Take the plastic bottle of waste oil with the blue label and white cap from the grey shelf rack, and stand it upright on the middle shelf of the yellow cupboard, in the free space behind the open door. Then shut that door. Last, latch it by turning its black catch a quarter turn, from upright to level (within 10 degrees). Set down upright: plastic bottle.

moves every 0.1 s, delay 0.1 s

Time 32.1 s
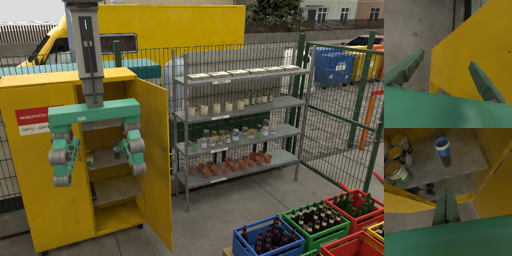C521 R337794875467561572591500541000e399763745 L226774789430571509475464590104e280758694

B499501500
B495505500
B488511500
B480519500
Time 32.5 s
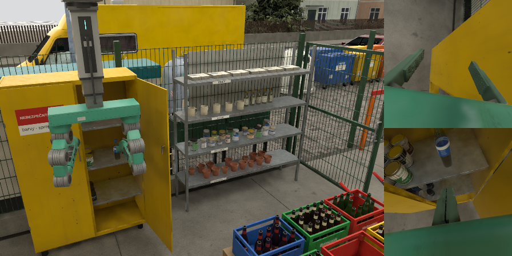C521 R336794874467561572591500541000e399764744 L226774788430571509475464590104e279758694

B473526500
B466532500
B460538500
B455542500
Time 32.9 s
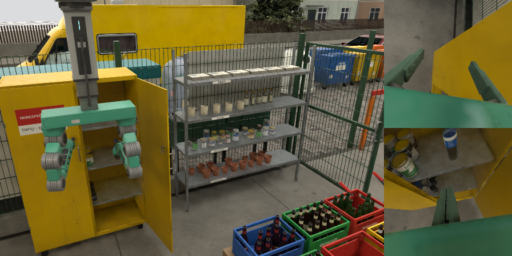C521 R330794856467561572591500541000e392764726 L219774770430571509475464590104e272758675

B451546500
B449548500
B447550500
B447550500
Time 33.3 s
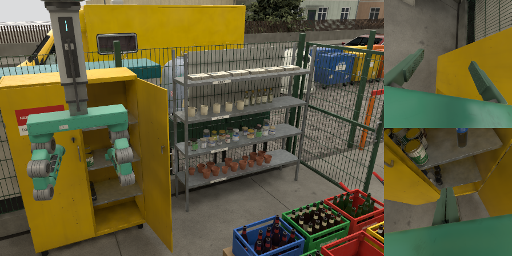C521 R320794830467561572591500541000e382764699 L209774744430571509475464590104e262758649

B448548500
B451546500
B454543500
B459539500
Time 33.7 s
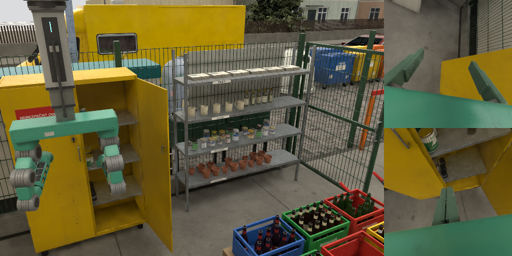C521 R310794803467561572591500541000e372764673 L199774717430571509475464590104e253758622

B464534500
B471528500
B477521500
B485514501
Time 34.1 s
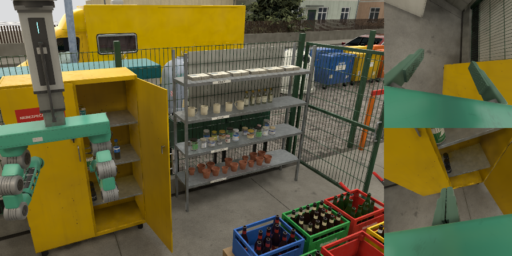C521 R304795788467561572591500541000e367764660 L194774702430571509476464590104e248758609

B493507501
hold
hold
hold
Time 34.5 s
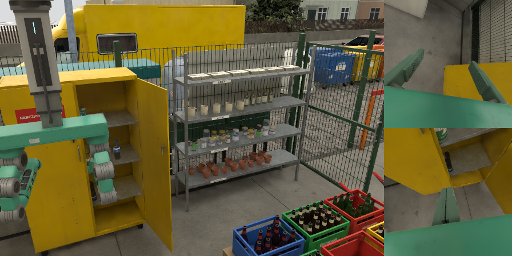C521 R303794785467561572591500541000e365764655 L192774699430571509475464590104e246758603

hold
hold
hold
R509496500
R520492500500501500500
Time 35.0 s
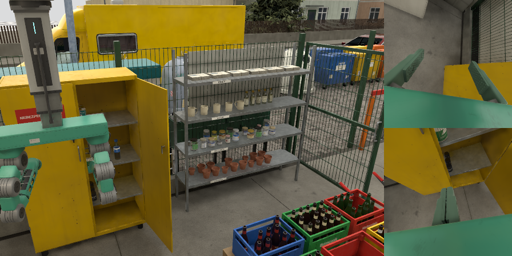C521 R303794785467561572591500541000e365763654 L192774699430571509475464590104e246758604

R535486500500502500500
R545482500500502500500
R553479500499502500500
R556479501499502500500
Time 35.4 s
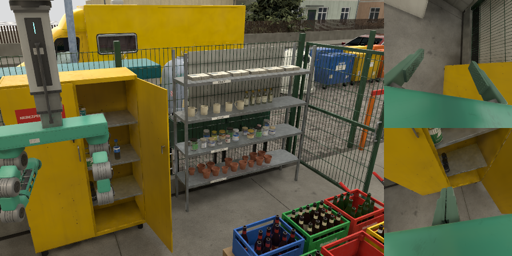C521 R314790785468561572592500540000e362761649 L192774698430571509475464590104e246758603

R556478501500503499500
R556478501500503499500
R556478500
R556478501499503500500
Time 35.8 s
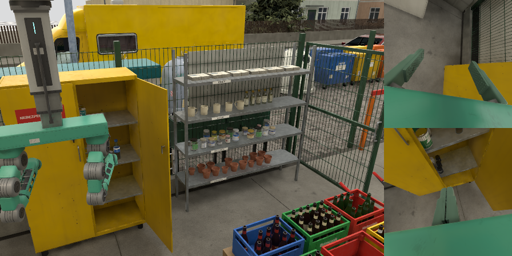C521 R335781785471562573593500537000e349760646 L192774698430571509475464590104e246758603

R556478501
R557478501499503500500
R557479501500503499500
R556479501500503499500
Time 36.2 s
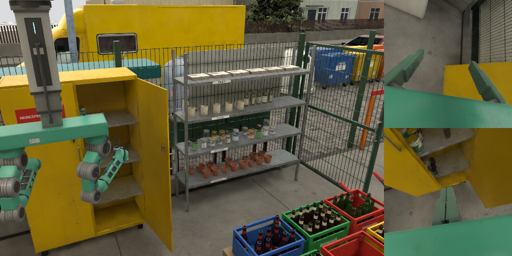C521 R360772785473562573594501534000e338763659 L192774698430571509475464590104e246758603

R556479500499503500500
R556478500499503500500
R556478501
R556478501499502499500
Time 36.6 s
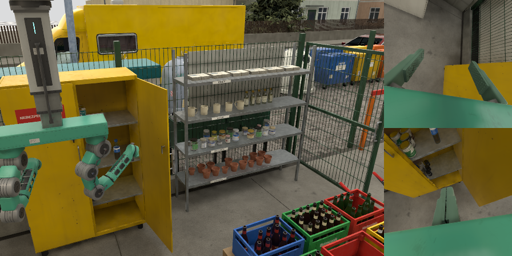C521 R378765785475563574595501531000e341764671 L192774698430571509475464590104e246758603

R557478501499503499500
R556477500
R556478500500503500500
R556478500500503500500
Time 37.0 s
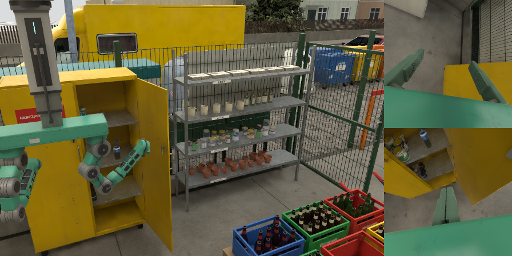C521 R400756785478563574596500528000e352763685 L192774698430571509475464590104e246758603

R556478501500503500500
R556478500499503499500e542487524
R556478501e544485521
R556479502499502499500
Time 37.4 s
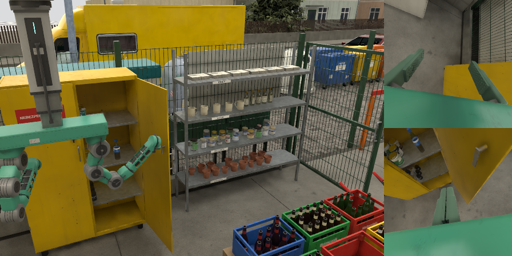C521 R422748785480564575597500525000e368759695 L192774698430571509475464590104e246758603

R556481507500500500500
R555485512500499500500
R552489520500495500500
R549492526500493499500
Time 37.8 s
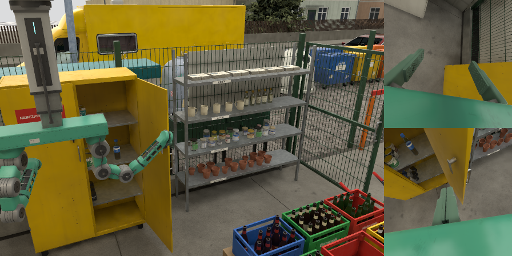C521 R443740788480564574597501525000e386750702 L192774698430571509475464590104e246758603

R546496533500490499500
R541499537500488499500
R529501538500486500500
R515500536501485500500
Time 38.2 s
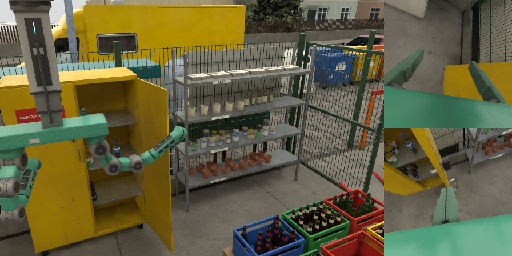C521 R461738799471565571593501538000e403735712 L192774698430571509475464590104e246758603

R497501531501485499500
R484502528500485499500
R477502525500485499500
R476502523500485500500
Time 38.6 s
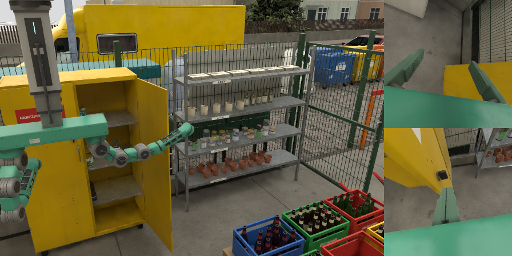C521 R463738811457564563583500556000e412720722 L192774698430571509475464590104e246758603

R480501519500487500500
R483500515500490500500
R490500508500494500500
hold
